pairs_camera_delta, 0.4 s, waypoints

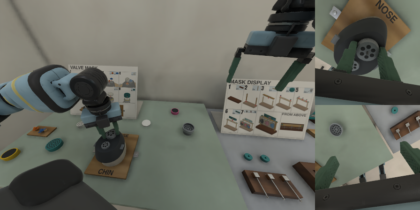R 280 -68 306, 0 80 60, 89 27 -37, 110. L -182 109 408, -1 80 60, 93 -21 30, 37. Base. Camera 444, 0 -80 -60

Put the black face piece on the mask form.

R: position x=+0 y=+0 z=+0 | L: position x=+3 y=+10 z=+9 rotation rx=+0.0 ry=+0.4 rz=+0.2 grip=-37 | base forward=+0 left=+0 turn_left=+0.0
